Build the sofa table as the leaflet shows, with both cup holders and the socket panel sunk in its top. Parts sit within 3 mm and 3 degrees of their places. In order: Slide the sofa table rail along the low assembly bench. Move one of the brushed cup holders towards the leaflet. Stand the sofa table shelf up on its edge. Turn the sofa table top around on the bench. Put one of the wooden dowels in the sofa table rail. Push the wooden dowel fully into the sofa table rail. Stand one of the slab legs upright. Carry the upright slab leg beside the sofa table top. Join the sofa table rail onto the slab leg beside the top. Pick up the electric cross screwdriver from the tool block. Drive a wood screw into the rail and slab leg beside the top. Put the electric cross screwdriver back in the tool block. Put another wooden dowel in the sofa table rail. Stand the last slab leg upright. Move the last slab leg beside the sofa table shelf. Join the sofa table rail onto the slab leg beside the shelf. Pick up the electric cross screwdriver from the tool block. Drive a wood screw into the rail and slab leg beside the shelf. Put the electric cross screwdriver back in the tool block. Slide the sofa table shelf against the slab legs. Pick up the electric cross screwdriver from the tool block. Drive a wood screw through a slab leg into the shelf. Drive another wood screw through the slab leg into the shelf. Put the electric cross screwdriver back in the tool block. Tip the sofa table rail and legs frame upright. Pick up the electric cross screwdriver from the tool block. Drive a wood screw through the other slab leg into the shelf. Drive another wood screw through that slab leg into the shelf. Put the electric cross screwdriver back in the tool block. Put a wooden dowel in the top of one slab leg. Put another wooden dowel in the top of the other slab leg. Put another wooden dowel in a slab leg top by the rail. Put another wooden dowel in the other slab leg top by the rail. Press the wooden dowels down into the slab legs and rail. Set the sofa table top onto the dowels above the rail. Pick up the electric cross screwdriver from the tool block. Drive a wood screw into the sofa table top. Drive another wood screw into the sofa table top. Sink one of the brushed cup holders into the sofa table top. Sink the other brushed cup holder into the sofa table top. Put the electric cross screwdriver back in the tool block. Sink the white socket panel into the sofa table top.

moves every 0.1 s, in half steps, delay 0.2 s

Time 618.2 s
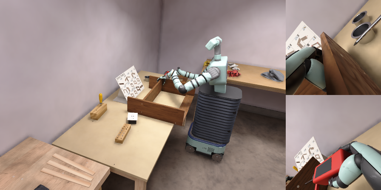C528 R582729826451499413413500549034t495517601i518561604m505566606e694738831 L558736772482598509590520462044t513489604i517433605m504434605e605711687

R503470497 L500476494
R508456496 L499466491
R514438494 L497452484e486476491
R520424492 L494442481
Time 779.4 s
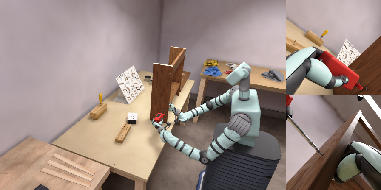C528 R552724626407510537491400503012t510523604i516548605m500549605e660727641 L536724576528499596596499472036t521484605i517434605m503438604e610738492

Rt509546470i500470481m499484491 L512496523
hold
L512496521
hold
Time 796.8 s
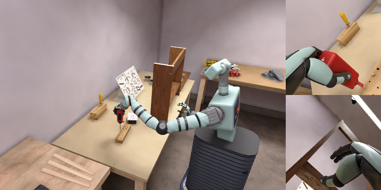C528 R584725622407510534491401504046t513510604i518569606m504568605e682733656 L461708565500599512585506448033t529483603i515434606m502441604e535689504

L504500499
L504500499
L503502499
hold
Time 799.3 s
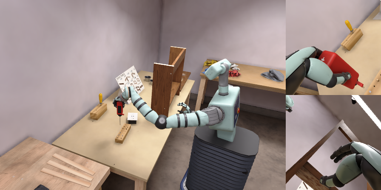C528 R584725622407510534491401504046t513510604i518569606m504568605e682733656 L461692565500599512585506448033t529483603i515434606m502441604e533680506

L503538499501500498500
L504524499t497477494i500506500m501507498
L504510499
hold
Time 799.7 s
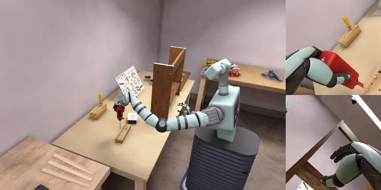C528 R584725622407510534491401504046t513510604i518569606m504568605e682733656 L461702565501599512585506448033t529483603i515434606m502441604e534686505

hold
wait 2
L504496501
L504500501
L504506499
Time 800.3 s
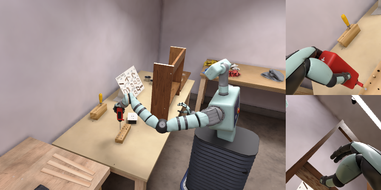C528 R584725622407510534491401504046t513510604i518569606m504568605e682733656 L461704565501599512586506448033t529482604i514433606m502441604e535687505

L503508499
L502506501
L504504501
hold
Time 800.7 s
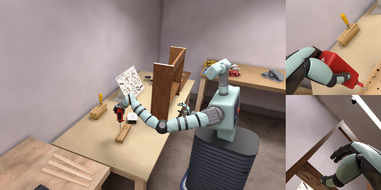C528 R584725622407510534491401504046t513510604i518569606m504568605e682733656 L461706565501599512586506448033t529482604i514433606m502441604e535688504

hold
hold
L505496497
L505498497
L503500499
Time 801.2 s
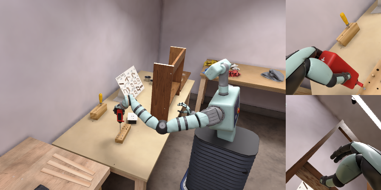C528 R584725622407510534491401504046t513510604i518569606m504568605e682733656 L461707565501599512586506448033t529482604i514433606m502441604e535688504

L503500499
L504500499
L504500499
L503502499
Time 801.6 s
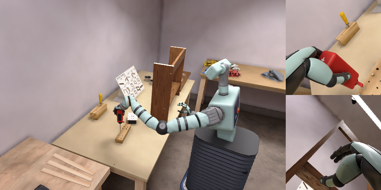C528 R584725622407510534491401504046t513510604i518569606m504568605e682733656 L461709565501599512586506448033t529482604i514433606m502441604e535689504

hold
L502502501498500499500
hold
hold
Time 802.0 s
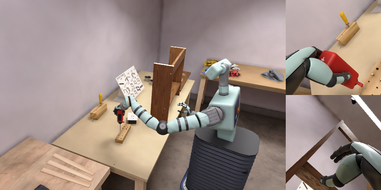C528 R584725622407510534491401504046t513510604i518569606m504568605e682733656 L461709565500599512586506449033t529482604i514433606m502441604e535689504

hold
hold
L503494499
L503488499
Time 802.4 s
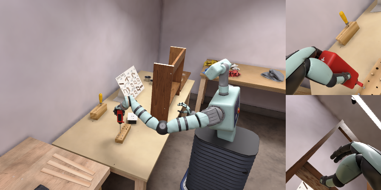C528 R584725622407510534491401504046t513510604i518569606m504568605e682733656 L461709565501599511586505448033t529482604i514433606m502441604e535689504

L502480501
L504470499
L504464499
L504464499
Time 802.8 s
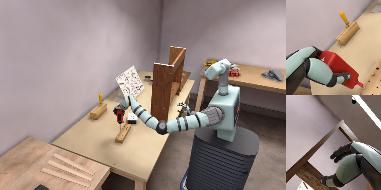C528 R584725622407510534491401504046t513510604i518569606m504568605e682733656 L461708565501599511586505448033t529482604i514433606m502441604e535689504

L504464499
L503462499
L503454499
L504450501
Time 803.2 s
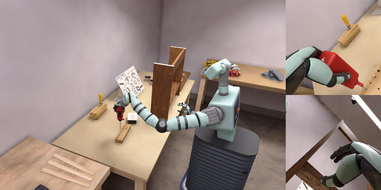C528 R584725622407510534491401504046t513510604i518569606m504568605e682733656 L461701565501599511586505448033t529482604i514433606m502441604e534685505

L504458501
L504468499
L504480499
hold
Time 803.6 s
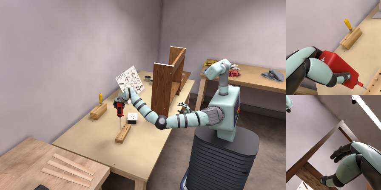C528 R584725622407510534491401504046t513510604i518569606m504568605e682733656 L461693565501599511586505448033t529482604i514433606m502441604e533680507

hold
L508498501504502499500
R502496501 L515500499509502499500
R500496500 L522502497514500496500
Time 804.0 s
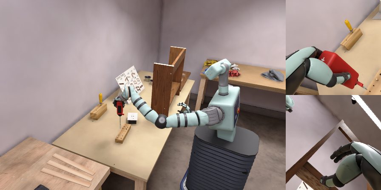C528 R584725622407510534491401504046t513510604i518569606m504568605e682733656 L461691565501599511586505448033t529482604i514433606m502441604e533679507

L528506497521502494500
R498494499499500502500 L536512499528504492500
L542516499533504490500
R500496500 L547518498535502490500
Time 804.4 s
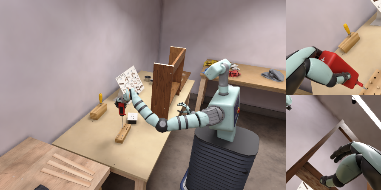C528 R584725622407510534491401504046t513510604i518569606m504568605e681733656 L465693565504598522585509448033t529482604i514433606m502441604e535684501

R497494501 L547518498535502490500
R497494501499498502500 L547518498537504489500
R500496500 L549520499537504489500
R500496500 L547522498535504488500
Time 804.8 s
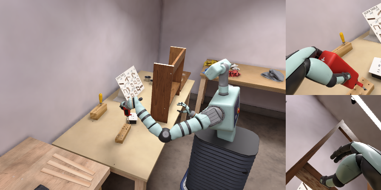C528 R583724622407510534491400504046t513510604i518569606m504568605e681733656 L475697566511588546585516450033t529482604i514433606m502441604e540696491

R499494502 L546522500535504488500
R499494502 L548520501537504489500
R499496502 L548520501537504489500
R497496501 L546520500535504488500
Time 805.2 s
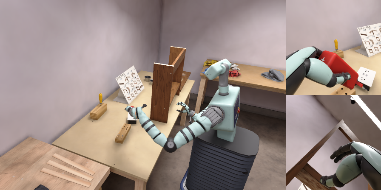C528 R582724622406509533492400504046t513510604i518569606m504568605e680733656 L485703566519571567585523453033t528483604i514433606m502441604e548709485

R497496501 L546522500535504490500
R499496502 L547522503537504491500
R499496502 L547522503535504488500
R499494502501502498500 L546522502535504488500
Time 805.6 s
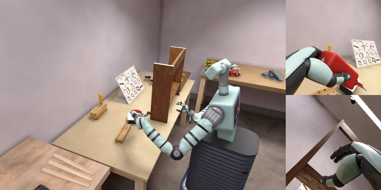C528 R581723622406509533492400504046t513510604i518569606m504568605e679733657 L495707567525549584586528457033t528483604i514433606m502441604e560723483

R499494502 L547522503537504491500e564556537
R499496504 L547522503535504490500e566552542
R499498504 L544524506535504490500e560542542
R496500505 L535528509532504491500e551532544
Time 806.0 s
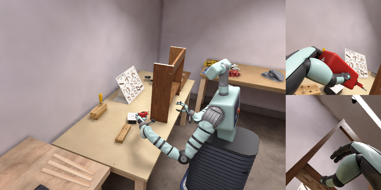C528 R580723623407510534491400504046t513510604i518569606m504568605e679733657 L504712568530525592587532463033t528483604i514433606m502441604e574736488

R494502506 L522532511525502493500e538522546
R491504508 L511532512519502494500
R489504507 L503530511512502495500
R492504506501502498500 L494524511507502498500
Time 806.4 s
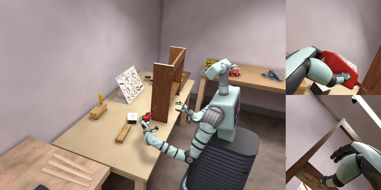C528 R579724624407510534491400504046t513510604i518569606m504568605e678733657 L512719569533498595589535470033t528483604i514433606m502441604e586744498

R494504504 L491516508
L494506504
hold
hold
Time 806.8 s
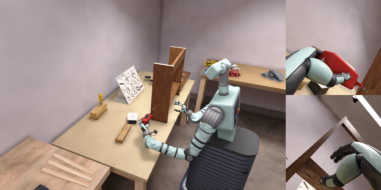C528 R577725626407510535490401504046t513510604i518569606m504568605e677733657 L511725572534491594589534471033t528483604i514433606m502441604e586744503

L503496499
L503496499
hold
L501496498
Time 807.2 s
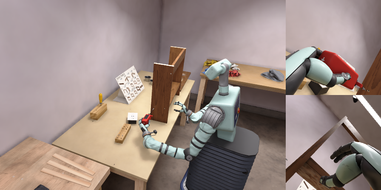C528 R577725626407510535490401504046t513510604i518569606m504568605e677733657 L511725572534491594589534471033t528483604i514433606m502441604e586744503

hold
L500494500
Lt499477493
hold
L503496499
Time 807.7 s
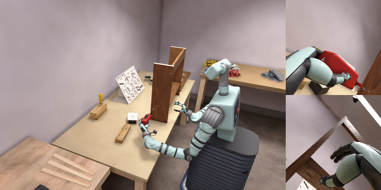C528 R577725626407510535490401504046t513510604i518569606m504568605e677733657 L511725572534491594589534471033t528483604i514433606m502441604e586744503

R498496499
R490498499
R479498500
R466496502502498501500
R459498504
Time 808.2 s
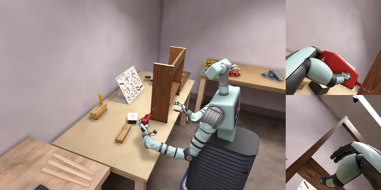C528 R575725626407510535490401504046t513510604i518569606m504568605e676733656 L511725572534491594589534471033t528483604i514434606m502441604e586744503

R459496504
R461496504e461498498
R463496505e462498500
R465496505e467498498
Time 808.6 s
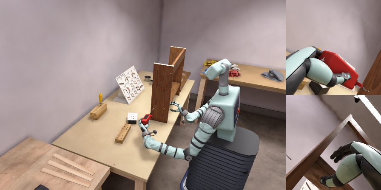C528 R566725627407510534491400503046t513510604i518569606m504568605e668734655 L511725572534491594589534471033t528483604i514434606m502441604e586744503

R467496506
R469496505
R476496503
R485496499
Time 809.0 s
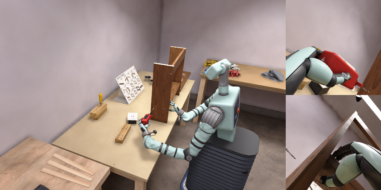C528 R557725628407510534491400503046t513510604i518569606m504568605e661734655 L511725572534491594589534471033t528483604i514434606m502441604e586744503

R492498498
hold
hold
R502496501
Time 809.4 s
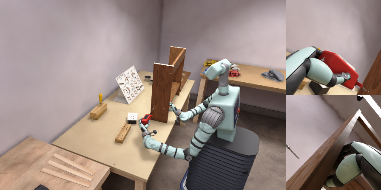C528 R553725628407510534491400503046t513510604i518569606m504568605e657734654 L511725572534491594589534471033t528483604i514434606m502441604e586744503

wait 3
Rt500503500i500497499m500497500
Rt500505500i500495499m500495500
Ri500495500
Rt500504500i500496500m500495500
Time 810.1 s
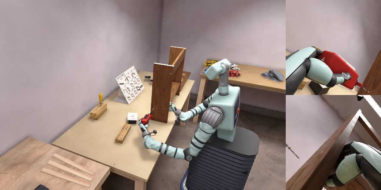C528 R553725628407510534490401503043t513511604i518567605m504567605e657734654 L511725572534491594589534471033t528483604i514434606m502441604e586744503

Rt500504500i500496500m500495500
Ri500496500m500495500
Rt500503500i500496500m500495500
Rt500503500i500496500m500495500
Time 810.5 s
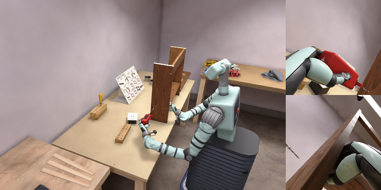C528 R553725628407510534490401503032t513516604i518561605m504561605e657734654 L511725572534491594589534471033t528483604i514434606m502441604e586744503

Rt500503500i500496500m500495500
Rt500504500i500496500m500495500
Ri500496500m500495500
Rt500504500i500496500m499500500
